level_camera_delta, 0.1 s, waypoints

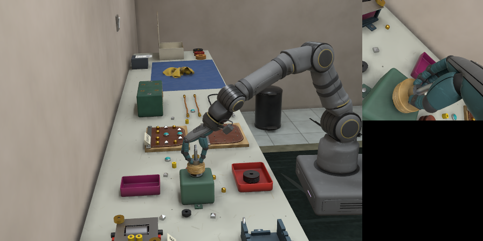R 21 562 1148, 0 100 0, -100 0 8, 15, tips 13 24 104, 20 51 105, 6 52 105. Base. Camera 691, -1 35 94, 100 4 0

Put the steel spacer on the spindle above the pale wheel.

R500501500498500500485t500508498i500497498m500496499 B500501500
